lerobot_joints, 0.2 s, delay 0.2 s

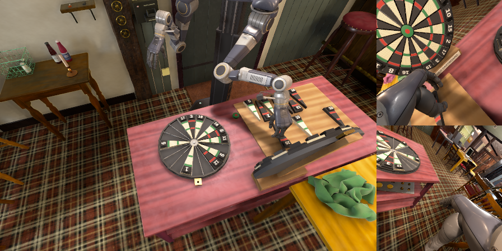R joints 92 21 -70 142 31 -107 4, 335 -267 184, 0 0 -100, 100 0 0, 96, tips 15 -12 123, 21 106 124, 4 106 125, -13 107 122, -28 104 102. L joints -14 49 79 101 -27 -76 -38, 440 475 102, -1 -1 -100, -78 -62 1, 36, tips 15 -21 125, 24 -73 125, 6 -72 125, -10 -40 66, -22 -39 60. Torso joints 601. Base. Camera 1085 384 887, -49 -31 -82, -50 87 -3
{"right_j1.pos": 91.6, "right_j2.pos": 21.0, "right_j3.pos": -69.7, "right_j4.pos": 141.5, "right_j5.pos": 31.0, "right_j6.pos": -107.0, "right_j7.pos": 3.9, "right_grip.pos": 100, "right_thumb_x.pos": 14.9, "right_thumb_y.pos": -12.0, "right_thumb_z.pos": 123.1, "right_index_x.pos": 21.1, "right_index_y.pos": 105.6, "right_index_z.pos": 124.2, "right_middle_x.pos": 3.9, "right_middle_y.pos": 106.3, "right_middle_z.pos": 125.3, "right_ring_x.pos": -12.5, "right_ring_y.pos": 106.7, "right_ring_z.pos": 121.6, "right_little_x.pos": -28.2, "right_little_y.pos": 104.4, "right_little_z.pos": 102.2, "left_j1.pos": -14.3, "left_j2.pos": 48.7, "left_j3.pos": 79.4, "left_j4.pos": 100.7, "left_j5.pos": -27.2, "left_j6.pos": -76.0, "left_j7.pos": -38.2, "left_grip.pos": 38, "left_thumb_x.pos": 14.5, "left_thumb_y.pos": -21.1, "left_thumb_z.pos": 124.6, "left_index_x.pos": 23.9, "left_index_y.pos": -72.6, "left_index_z.pos": 125.1, "left_middle_x.pos": 6.1, "left_middle_y.pos": -72.4, "left_middle_z.pos": 125.2, "left_ring_x.pos": -10.0, "left_ring_y.pos": -40.3, "left_ring_z.pos": 66.2, "left_little_x.pos": -21.6, "left_little_y.pos": -38.8, "left_little_z.pos": 59.8, "t1.pos": 601.5, "forward.pos": 0.0, "left.pos": 0.0, "turn_left.pos": 0.0}

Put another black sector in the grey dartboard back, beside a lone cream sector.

{"right_j1.pos": 91.4, "right_j2.pos": 21.3, "right_j3.pos": -69.5, "right_j4.pos": 141.5, "right_j5.pos": 31.2, "right_j6.pos": -107.1, "right_j7.pos": 4.1, "right_grip.pos": 100, "right_thumb_x.pos": 14.9, "right_thumb_y.pos": -12.0, "right_thumb_z.pos": 123.1, "right_index_x.pos": 21.1, "right_index_y.pos": 105.6, "right_index_z.pos": 124.3, "right_middle_x.pos": 3.9, "right_middle_y.pos": 106.3, "right_middle_z.pos": 125.3, "right_ring_x.pos": -12.6, "right_ring_y.pos": 106.7, "right_ring_z.pos": 121.6, "right_little_x.pos": -28.2, "right_little_y.pos": 104.3, "right_little_z.pos": 102.2, "left_j1.pos": 5.0, "left_j2.pos": 50.2, "left_j3.pos": 76.7, "left_j4.pos": 95.7, "left_j5.pos": -21.9, "left_j6.pos": -80.1, "left_j7.pos": -50.0, "left_grip.pos": 38, "left_thumb_x.pos": 14.6, "left_thumb_y.pos": -20.6, "left_thumb_z.pos": 124.6, "left_index_x.pos": 23.9, "left_index_y.pos": -73.1, "left_index_z.pos": 125.6, "left_middle_x.pos": 6.1, "left_middle_y.pos": -72.5, "left_middle_z.pos": 125.1, "left_ring_x.pos": -10.0, "left_ring_y.pos": -40.4, "left_ring_z.pos": 66.3, "left_little_x.pos": -21.4, "left_little_y.pos": -38.7, "left_little_z.pos": 59.8, "t1.pos": 601.0, "forward.pos": -0.1, "left.pos": 0.2, "turn_left.pos": 0.0}
